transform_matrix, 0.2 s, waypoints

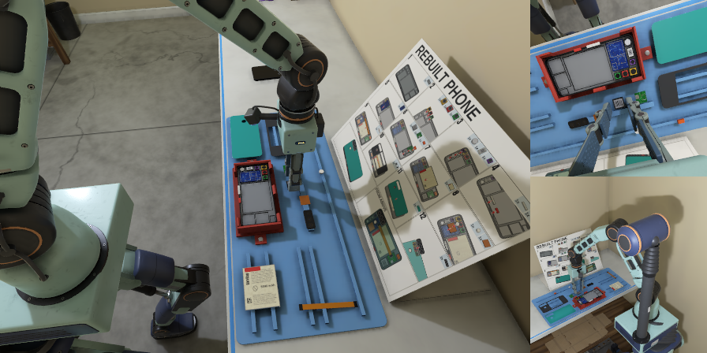R 462 171 35, 0 0 -100, 0 100 0, 33. Camera 369 -263 578, 4 63 -78, 99 -11 -3
matrix: -1.000 0.001 -0.002 0.462 0.001 1.000 0.001 0.171 0.002 0.001 -1.000 0.035; gripper: 0.033

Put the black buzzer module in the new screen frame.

matrix: -1.000 0.001 0.000 0.462 0.001 1.000 0.001 0.171 0.000 0.001 -1.000 0.033
